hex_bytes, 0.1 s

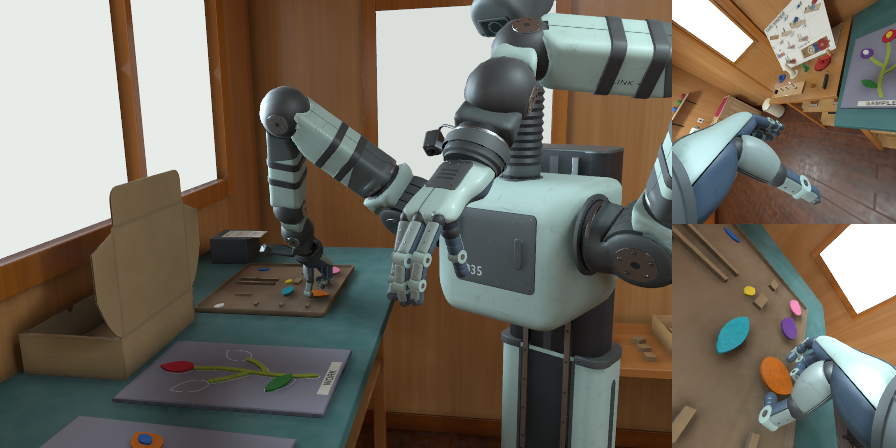R -60 460 1383, 1 100 2, 41 -2 91, 33, tips 13 8 92, 13 71 93, 6 36 62, -8 33 55. L 87 183 584, 0 100 0, 72 0 69, 81, tips 13 10 103, 18 -89 104, 3 -89 105, -11 -90 102. Base. Camera 475, -1 21 98, 100 3 0

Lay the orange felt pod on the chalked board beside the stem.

7FD80180F800800800953800800800800800800800800800800800800800800800800800800000800800800800800800800800800800800800800800800
